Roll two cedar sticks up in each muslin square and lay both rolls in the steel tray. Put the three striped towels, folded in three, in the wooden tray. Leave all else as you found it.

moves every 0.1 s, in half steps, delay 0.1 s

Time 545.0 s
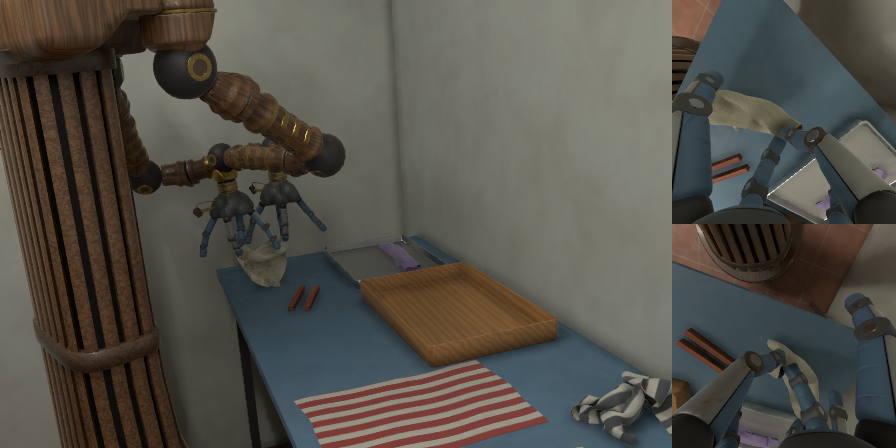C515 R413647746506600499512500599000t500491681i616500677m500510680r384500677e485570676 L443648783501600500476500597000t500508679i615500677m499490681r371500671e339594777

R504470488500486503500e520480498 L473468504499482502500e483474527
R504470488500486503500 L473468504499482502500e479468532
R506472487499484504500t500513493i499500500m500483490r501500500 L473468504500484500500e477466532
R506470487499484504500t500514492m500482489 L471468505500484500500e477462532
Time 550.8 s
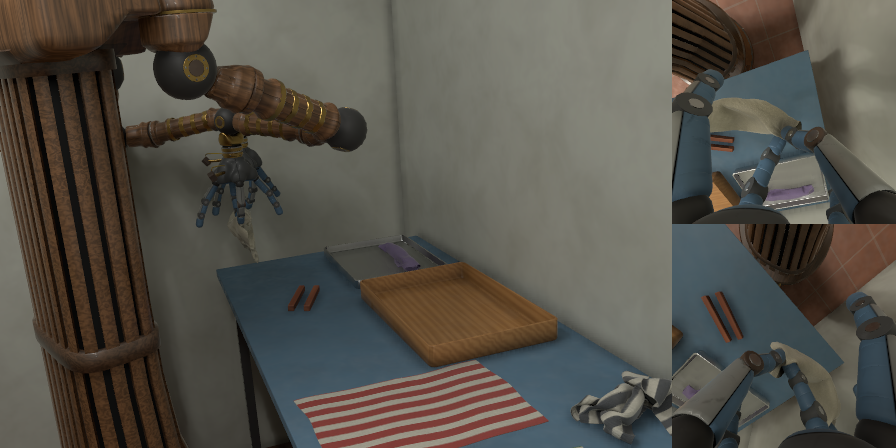C515 R418622739500600500468500595000t500491681i618500676m500510681r381500676e498556673 L416623787501600500431501572000t500508679i615500677m499490681r371500671e313566795

Le512552469
Le514550470
Le515548468
Le518546468
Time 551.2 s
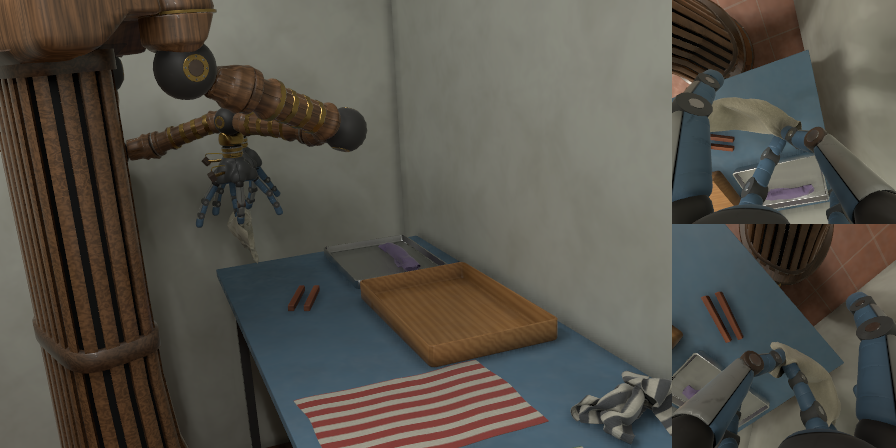C515 R418622739500600500468500595000t500491681i618500676m500510681r381500676e498556673 L416622787501600499431501572000t500508679i615500677m499490681r371500671e315578787

Le518544468
Le516532474
hold
hold
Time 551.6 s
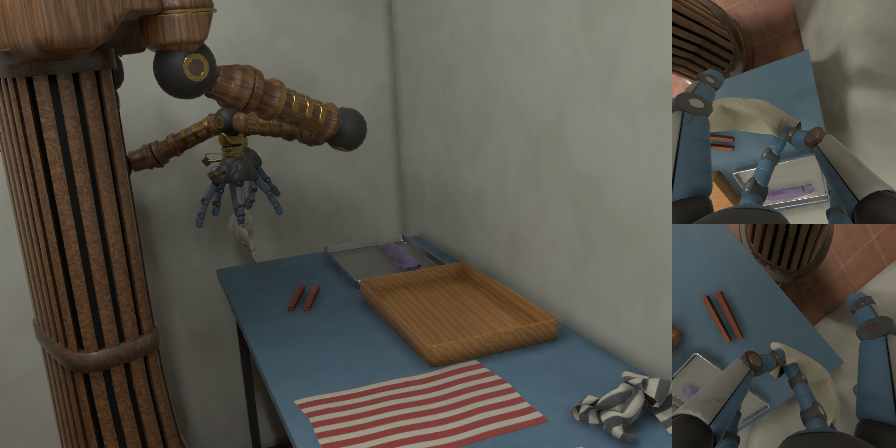C515 R418622739500600500468500595000t500491681i618500676m500510681r381500676e498556673 L416623786501600499431501572000t500508679i615500677m499490681r371500671e317585782

hold
hold
hold
R492498494 L489496494503498500500e488494503
R485498493500498500500 L476496491504498498500e470488502
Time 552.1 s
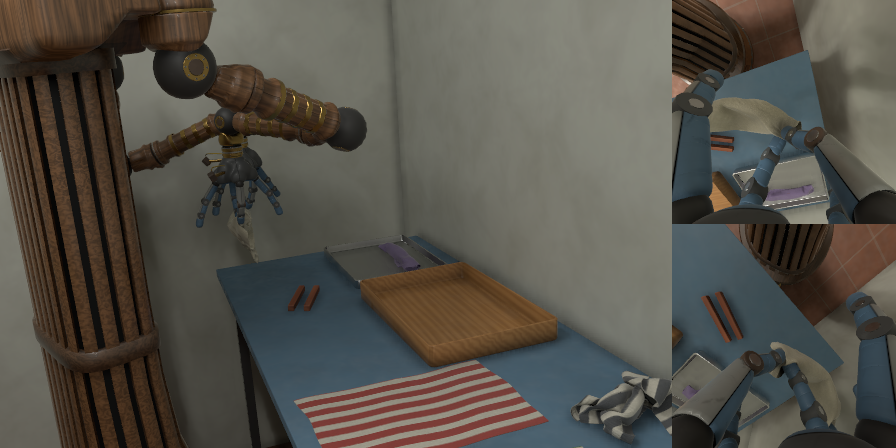C515 R417622739500600500467500595000t500491681i618500676m500510681r381500676e498556673 L415622786501600501430500571000t500508679i615500677m499490681r371500671e316584782

R476498491500496500500 L462498490504498495500e449478503
R470498489500496500500 L453498488505496494500e436466503
R469498488500496500500 L452498487505496494500e432460502
R470498489500496500500 L452498487505496494500e432456502
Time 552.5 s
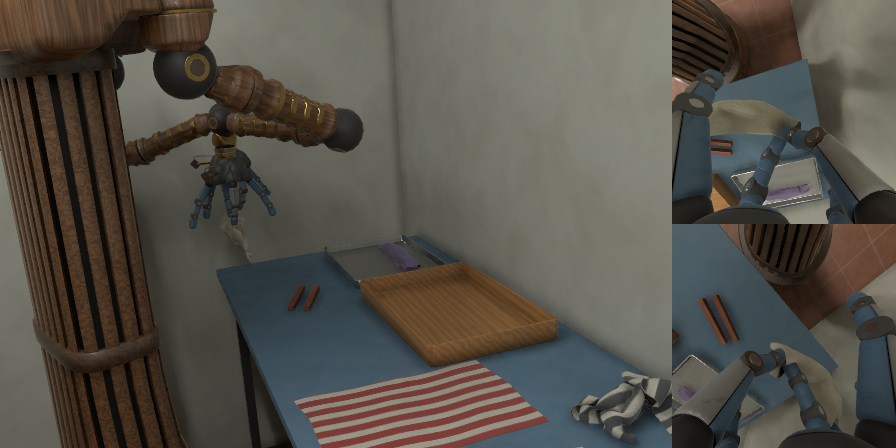C515 R411622737500600500465500594000t500491681i618500676m500510681r381500676e495556676 L406622785505600505428500570000t500508679i615500677m499490681r371500671e302577782

R470500489502496501500 L452498487504496495500e433452500
R469500491 L452498487504496495500e436450497
R468498489500498500500 L452498487504496495500e434446496
R466498488 L453498485504494495500e438446494
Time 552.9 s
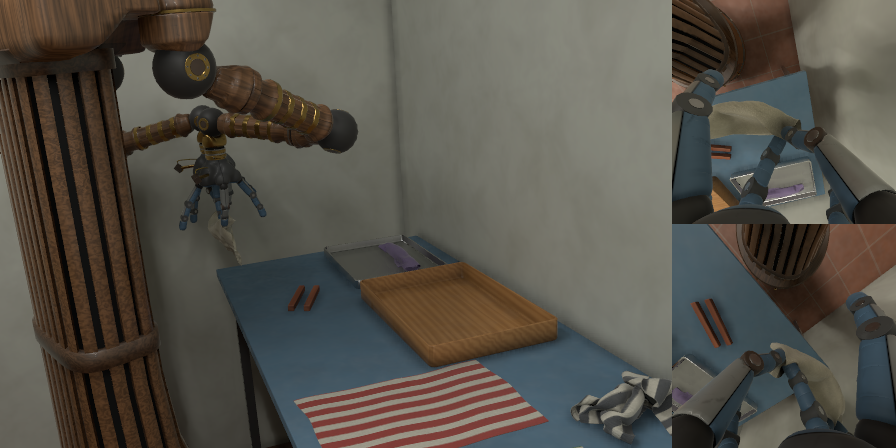C515 R404622736499600500463500593000t500491681i618500676m500510681r381500676e492557679 L395623782509599509426500567000t500508679i615500677m499490681r371500671e286566781

R472498490 L460498489504496495500e454454494
R479500491 L473498492503498497500e467466497
R489498494 L488498493
hold
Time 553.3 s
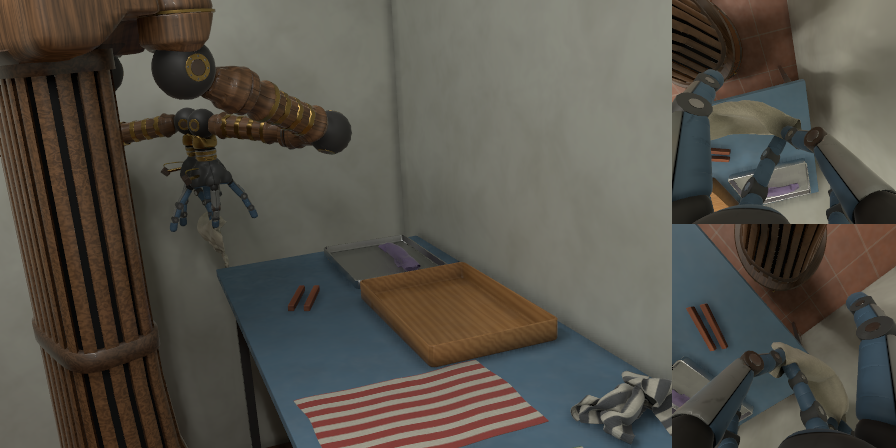C515 R399622734500600500463500593000t500491681i618500676m500510681r381500676e489558681 L389622781511599512425501566000t500508679i615500677m499490681r371500671e278559780

L500498497
hold
hold
hold
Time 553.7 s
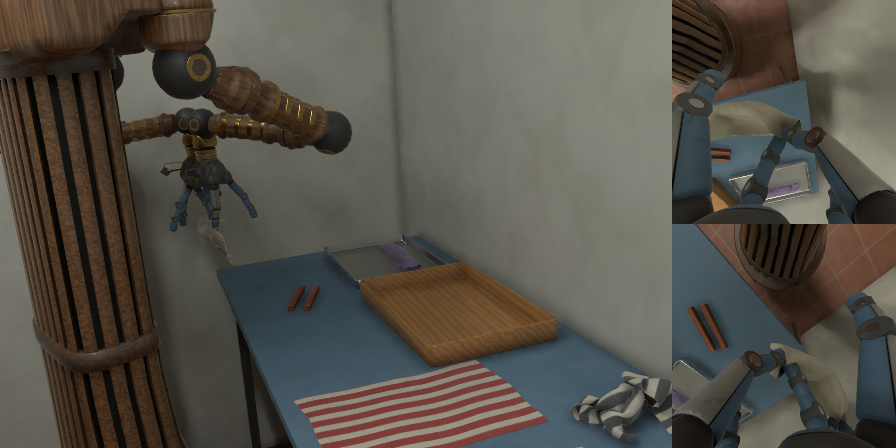C515 R399622734499600500463500593000t500491681i618500676m500510681r381500676e489558681 L389622781511599511425501566000t500508679i615500677m499490681r371500671e278559780

L498498499
hold
hold
hold
hold
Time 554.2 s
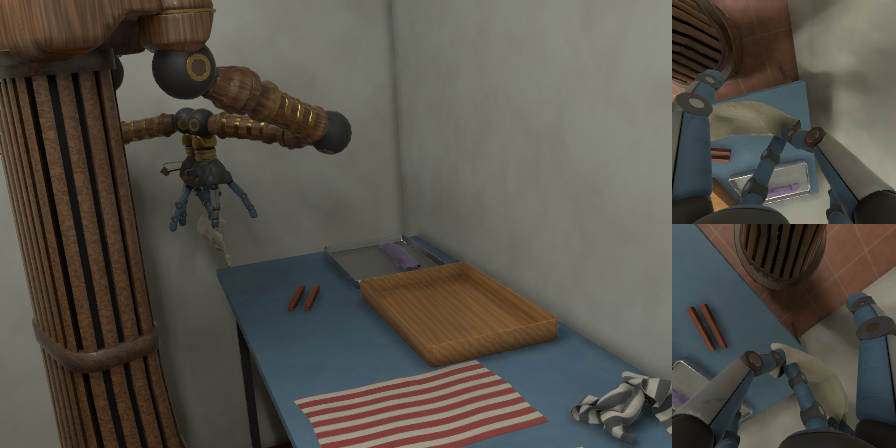C515 R399622734499600500463500593000t500491681i618500676m500510681r381500676e489558681 L389622781511599511425501566000t500508679i615500677m499490681r371500671e278559780

hold
R489502494 L487500494e488486498
R476504491 L473504492e474468497
R463504488 L462506487501500498500e461452492
R456506485 L450506486e453438488
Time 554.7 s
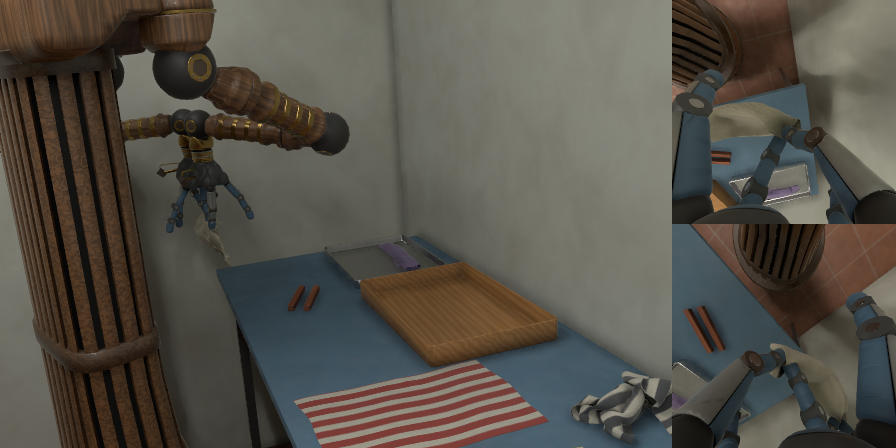C515 R395623733499600500463500593000t500491681i618500676m500510681r381500676e486559683 L384624780511599512425500566000t500508679i615500677m499490681r371500671e273552779

R453514485 L447512486501500498500e453432488
R457522486 L453520485e460438489
R466532488 L464532487e475452496
R475542490 L472540490500500500500e491458505
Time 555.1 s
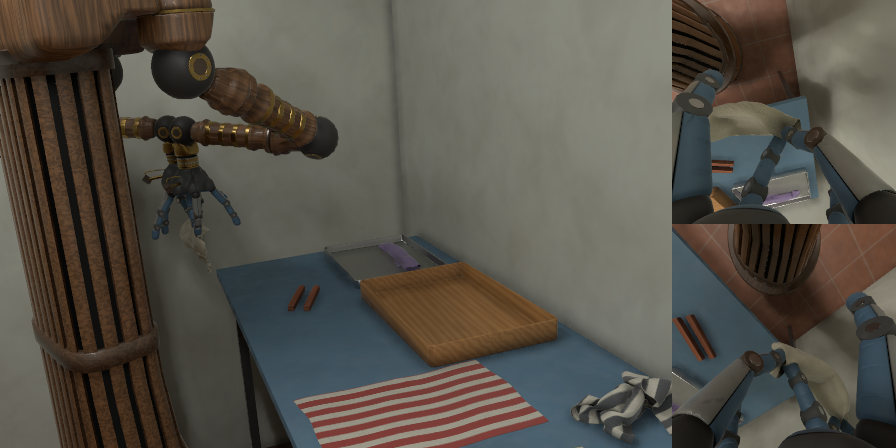C515 R385628731500600500463500593000t500491681i618500676m500510681r381500676e480563687 L374629777512598513425500566000t500508679i615500677m499490681r371500671e264539776

R482538493 L482536493e505462517
R489526494t500510495m500487493 L488524496e509464520
Rm500488493r501500500 L494512495e507478513
R498502496
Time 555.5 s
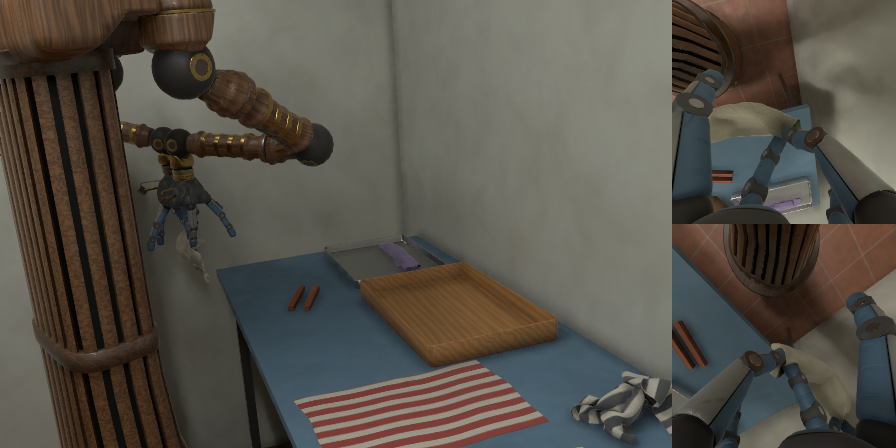C515 R382634730500600500463500593000t500491681i618500676m500510681r382500676e477566686 L371635777512598513425500566000t500508679i615500677m499490681r371500671e265533779

hold
Rr499500500
hold
hold
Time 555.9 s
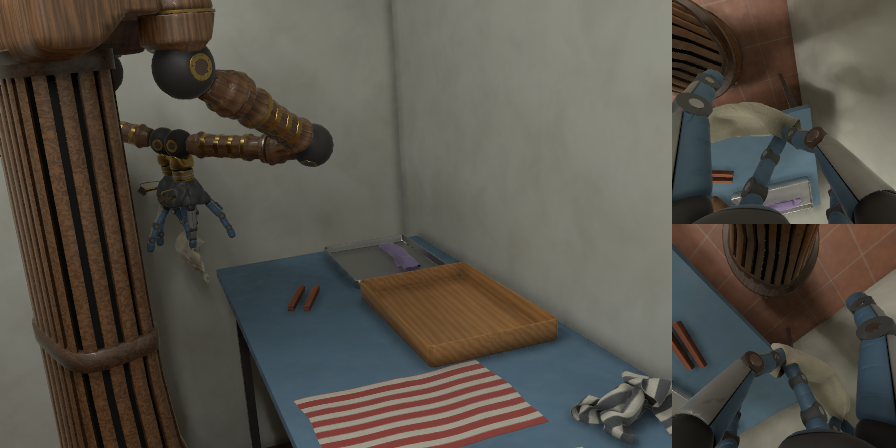C515 R382634730499600500462500593000t500491681i618500676m500510680r381500676e477566686 L371635777512598513425501566000t500508679i615500677m499490681r371500671e265532779

R500498500
L501498498
hold
hold
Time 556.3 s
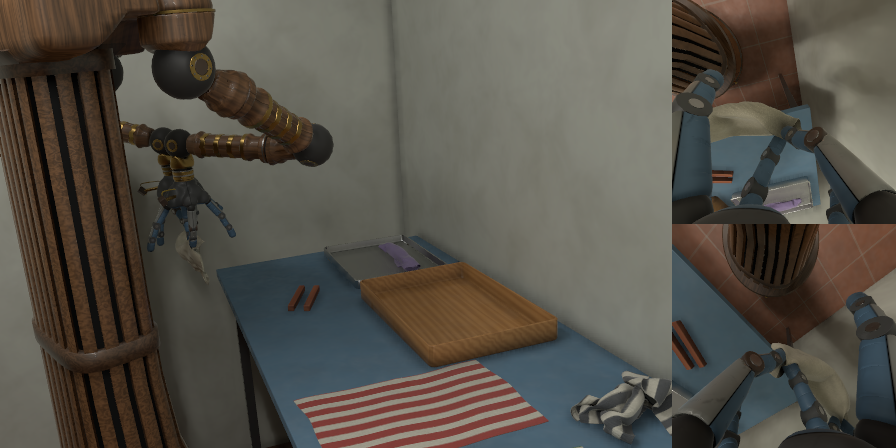C515 R382634730499600500463500593000t500491681i618500676m500510680r381500676e477566686 L371635777512599513425501566000t500508679i615500677m499490681r371500671e265532780

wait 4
R501508498 L501508496e508496509
R503520497 L503520497e516492518
R503530497 L501530498499500502500e524490524
R503538497 L503536500e521502519
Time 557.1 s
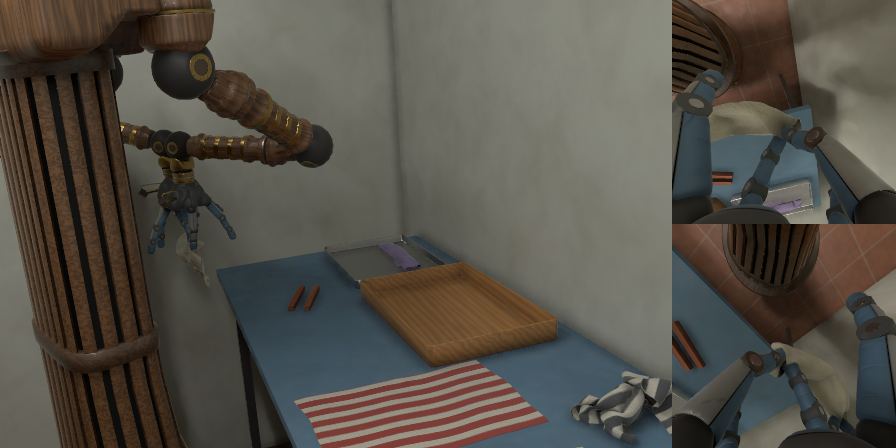C515 R383637731499600500463500593000t500491681i618500676m500510680r381500676e477567685 L371638777512599513425500566000t500508679i615500677m499490681r371500671e268531783

R504542498 L503540500499500502500
R504542498 L504542498499500502500
R507540498 L506540499499500502500
R510540500 L511538499499500502500
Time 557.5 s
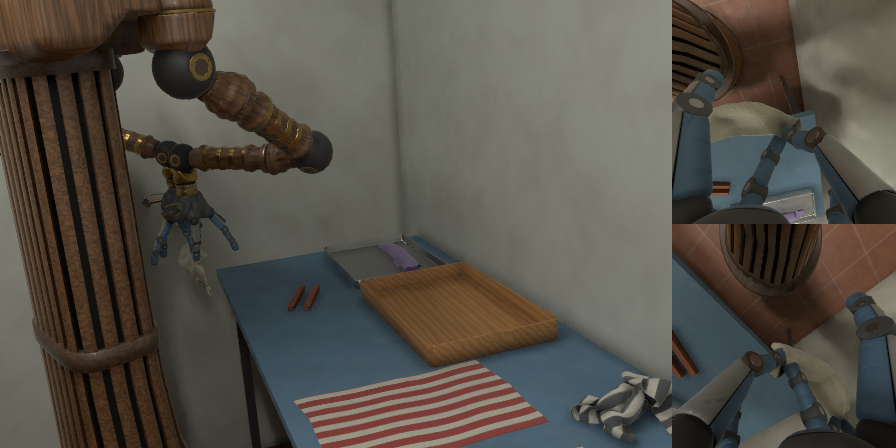C515 R384647731499600500462500593000t500491681i618500676m500510680r381500676e476571683 L372648777510599511425500566000t500508679i615500677m499490681r371500671e272537785

R514538501e502508491 L517538501497500503500
R520538501e505504491 L520536503496500505500
R524534502m500487493 L523532506495500503500
R527532504t500512494i499500500m500485492r502500500 L529532505495500503500
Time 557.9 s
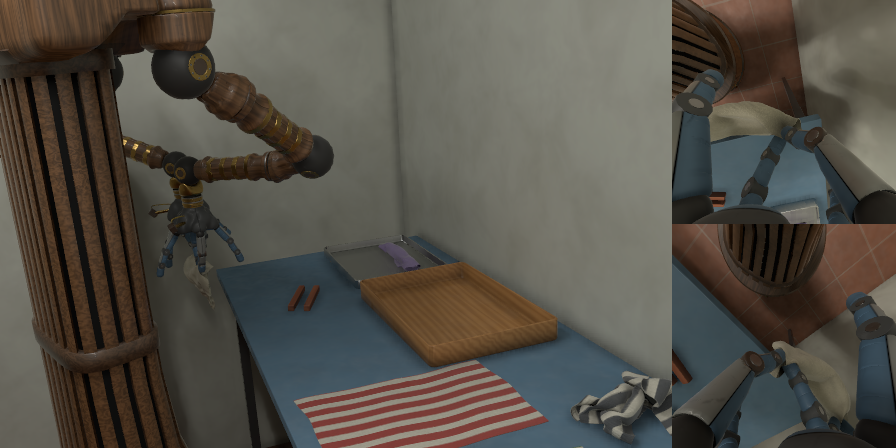C515 R387656731499600500462500593000t500491681i618500676m500510680r381500676e478573680 L376657778508599508425500566000t500508679i615500677m499490681r371500671e279543788

R531528507t500510495m500488494 L532528508496500505500
R491492498i501500500m500488493r500500499 L499500502500500500500
Rm500487493
hold
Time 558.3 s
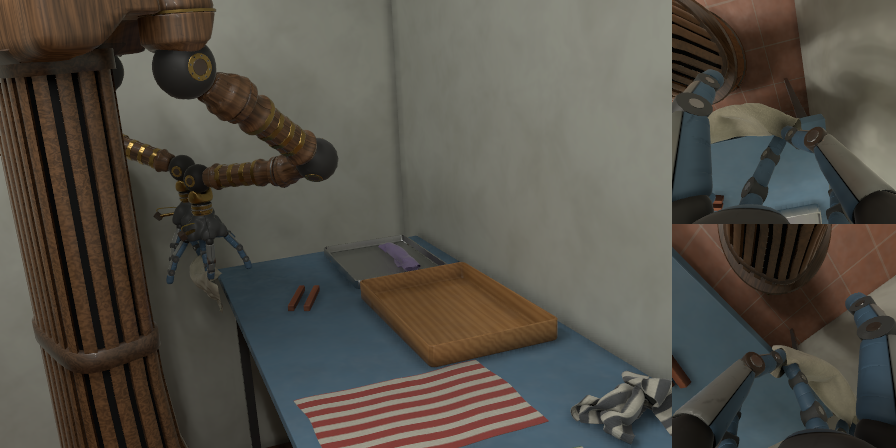C515 R389658732499600500462500593000t500491681i618500676m500510681r383500676e478574679 L378659779507600507425501566000t500508679i615500677m499490681r371500671e280544789

Rr499500500
hold
Le498506496
Le491518485
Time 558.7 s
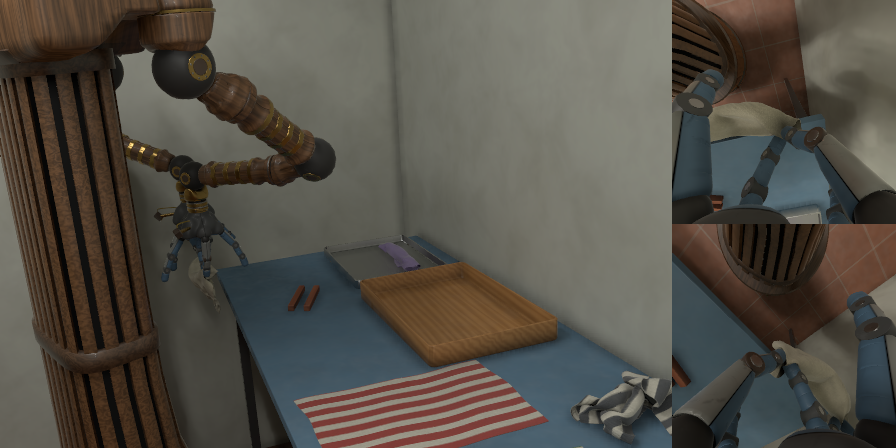C515 R389658732499600500463500593000t500491681i619500676m500510681r382500675e478574679 L378659779507600507425501566000t500508679i615500677m499490681r371500671e280544788

Le488524480
Le488524480
hold
L502498494
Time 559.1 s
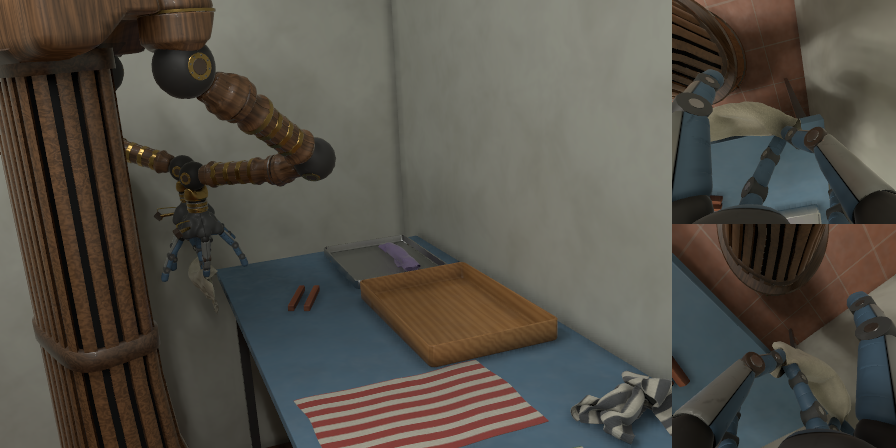C515 R389658732499600500462500593000t500491681i619500676m500510681r382500676e478574679 L377659779507600507425501566000t500508679i615500677m499490681r371500671e277549785

hold
hold
hold
hold
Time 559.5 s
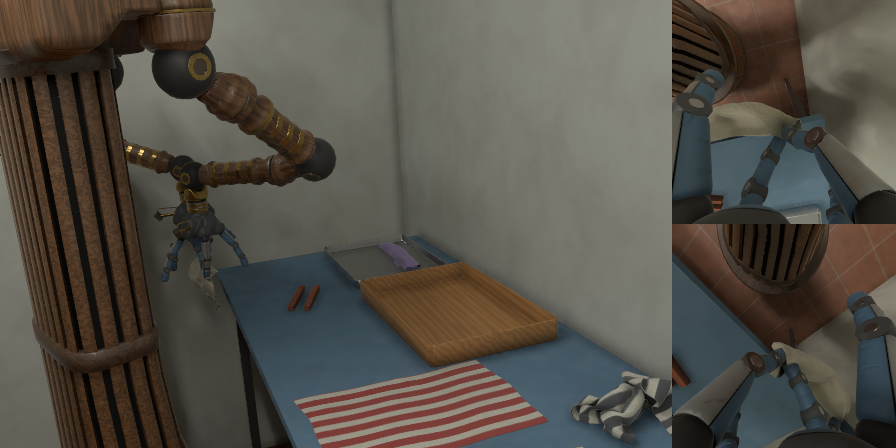C515 R389658732499600500463500593000t500491681i619500676m500510681r382500676e478574679 L378659779507600507425501566000t500508679i615500677m499490681r371500671e277549785

hold
hold
hold
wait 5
Le493516487
